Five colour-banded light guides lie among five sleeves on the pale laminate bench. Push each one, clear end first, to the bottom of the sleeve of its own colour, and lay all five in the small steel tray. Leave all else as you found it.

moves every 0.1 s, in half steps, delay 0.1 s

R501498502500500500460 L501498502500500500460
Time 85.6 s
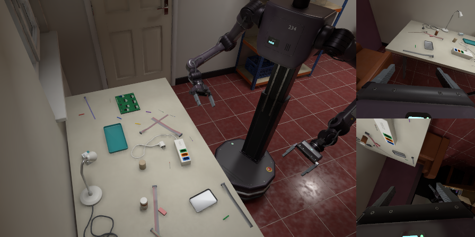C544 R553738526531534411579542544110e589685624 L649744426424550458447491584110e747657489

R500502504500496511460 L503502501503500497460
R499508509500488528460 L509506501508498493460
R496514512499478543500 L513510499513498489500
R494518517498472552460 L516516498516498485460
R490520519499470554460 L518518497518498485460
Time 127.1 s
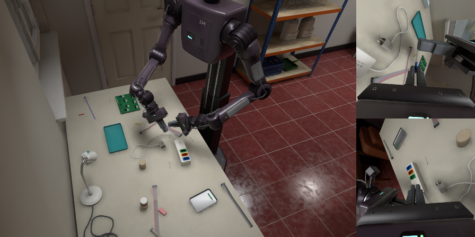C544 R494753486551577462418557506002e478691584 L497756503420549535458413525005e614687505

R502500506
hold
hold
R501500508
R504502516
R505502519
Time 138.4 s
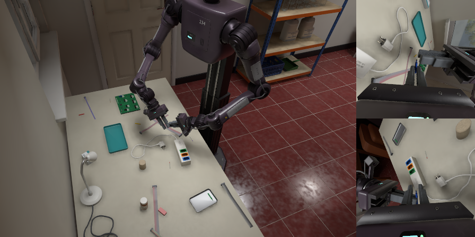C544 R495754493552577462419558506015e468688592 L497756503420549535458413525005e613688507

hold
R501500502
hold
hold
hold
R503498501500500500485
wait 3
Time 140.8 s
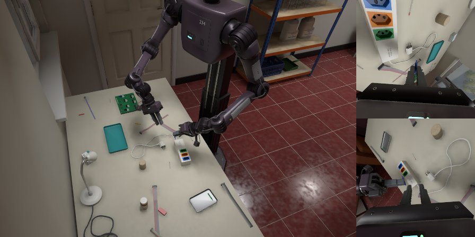C544 R485748495542584467420552529020e465686592 L505760487429565527429436469005e612689509

R486512548517522504500 L529512448531454469500
R485510546515522507500 L529512446529452470500
R484510547515522507500 L527512447527450470500
R484512547513522506500 L528512449525448471500e477510500
R484512549513524506500 L528510449524448474500e475510501
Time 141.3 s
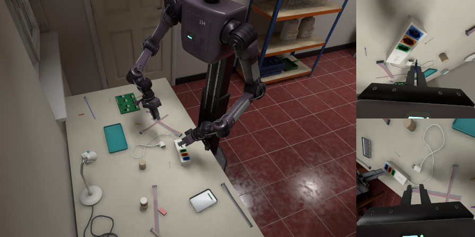C544 R479751509530592473427540555020e465686601 L514764471442579518443477421005e608690507

R486510548513524506500 L528510449522448474500e475510497
R484510547514524508500 L529510448520446475500
R484512547512524508500 L529510446519444476500
R485510546511522506500 L529510446517444477500
R484510547512524508500 L529510448515442477500
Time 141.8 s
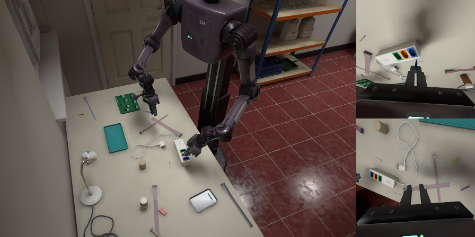C544 R474754522518596479440528575020e467685611 L522768456455589510490505401005e601693507

R484510547510524509500 L529510448514440480500
R484510549510524509500 L529510448512440481500e468508499
R484510549510524509500 L528510451510442481500e468508499
R484510547508524510500 L529508448506440483500e473506497
R486510548508524510500 L529508448505438485500
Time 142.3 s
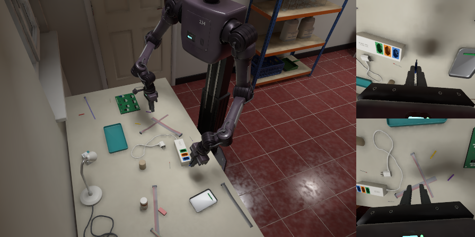C544 R469757534506599486458515589020e468683620 L530771441470595501547515413005e593695506

R486510548508524510500 L529508446503438486500
R484510547506524511500 L529510448503440486500
R484510547506526511500 L529508446499438487500
R484510549506526511500e499480530 L531508447498438488500
R485510546504524511500 L529508448496438489500
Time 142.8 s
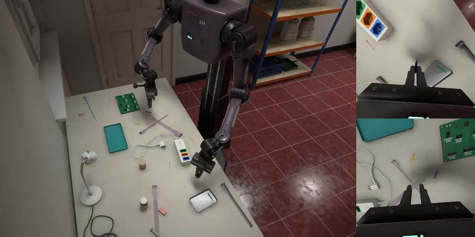C544 R464760547494600493480505598020e470679629 L538774426486599492589509456005e588696503

R484510547504524511500 L529510448495438491500
R484508549504524511500 L529512448491438493500
R485508546503524514500 L528514451489438494500
R487508544502522512500 L527514453489444494500
R487506539502520510500 L524514461490450495500
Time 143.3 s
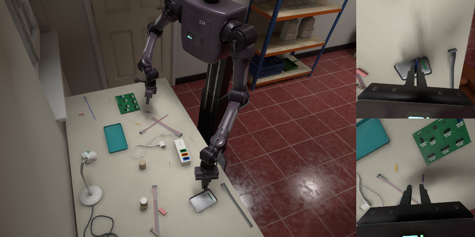C544 R460763560482598500503501600020e470673638 L546777412502598483599500515005e586695496

R490504530502518510500 L518514469490456495500
R495504521501514508500 L514510480490464497500
R498502511 L507504491493480498500
R500500506501502502500
hold
